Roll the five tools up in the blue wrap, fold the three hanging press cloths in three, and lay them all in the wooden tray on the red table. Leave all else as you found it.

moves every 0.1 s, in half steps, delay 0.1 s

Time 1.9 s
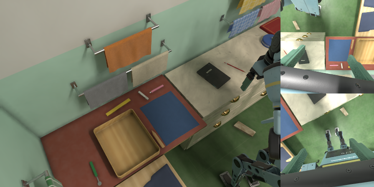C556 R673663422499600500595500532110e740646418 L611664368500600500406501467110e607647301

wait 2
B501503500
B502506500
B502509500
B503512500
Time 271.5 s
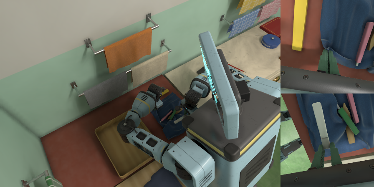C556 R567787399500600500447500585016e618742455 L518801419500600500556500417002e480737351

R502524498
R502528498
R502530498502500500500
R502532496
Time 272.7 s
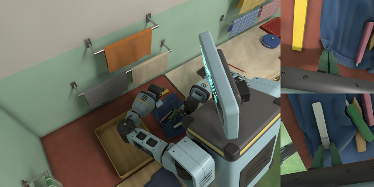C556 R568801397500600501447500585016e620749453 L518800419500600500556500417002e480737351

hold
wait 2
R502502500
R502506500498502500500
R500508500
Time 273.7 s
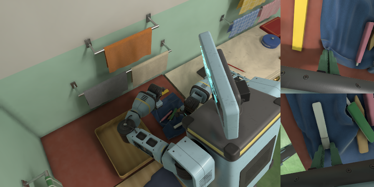C556 R568803397500600500447500585016e621750452 L518801419500600500556500417002e480737351

R500506500
R500506500
R500506500
R500506500
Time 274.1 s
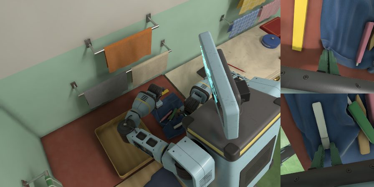C556 R568804397500600500447500585016e621751452 L518801419500600500556500417002e480737351

R500506500
R500504500
hold
hold
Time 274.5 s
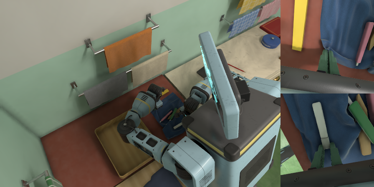C556 R568805397500600500447500585016e622751452 L518800419500600500556500417002e480737351

hold
hold
hold
R500502500
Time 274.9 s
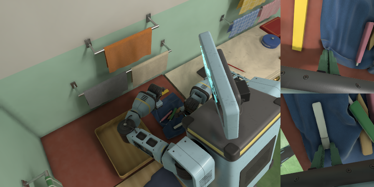C556 R568805397500600500447500585016e622751452 L518801419500600500556500417002e480737351

hold
hold
hold
hold
R500504500
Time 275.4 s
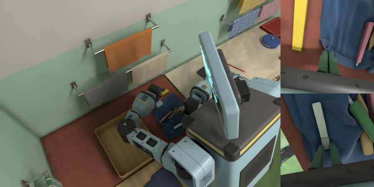C556 R568805397500600500447500585016e622751452 L518801419500600500556500417002e480737351

hold
R500502500
hold
R500502500
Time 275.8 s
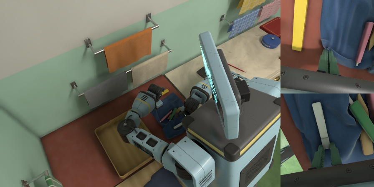C556 R568805397500600499447500585016e622751452 L518801419500600500556500417002e480737351

hold
hold
hold
hold
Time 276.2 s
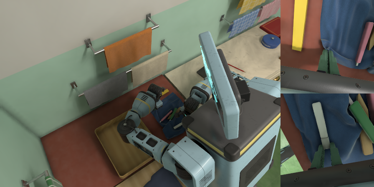C556 R568805397500600500447500585016e622751452 L518801419500600500556500417002e480737351

hold
L496500502
L495500506
L493500509500502500500
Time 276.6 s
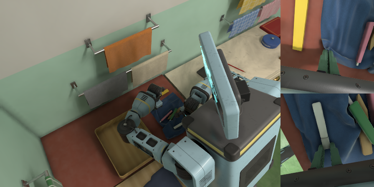C556 R568805397500600500447500585016e622751452 L517801419500600500556500417002e480737351

L493500509
L491500509
L491500509
L493500509500502500500
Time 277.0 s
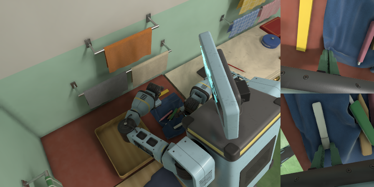C556 R568805397500600500447500585016e622751452 L515801421500600500555499417002e480737352

L493500509
L493500509
L493500509
L493498509502502502500
